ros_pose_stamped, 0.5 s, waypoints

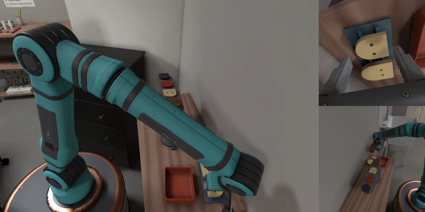R 644 -265 54, 6 37 -93, -98 17 0, 67. Camera 389 -580 672, 14 78 -61, 98 -17 0
pose: {position: {x: 0.6441, y: -0.2649, z: 0.0536}, orientation: {x: -0.631, y: 0.752, z: 0.126, w: 0.146}}
gripper: {position: 0.0673}

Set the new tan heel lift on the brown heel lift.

pose: {position: {x: 0.6461, y: -0.2518, z: 0.0302}, orientation: {x: -0.631, y: 0.752, z: 0.120, w: 0.146}}
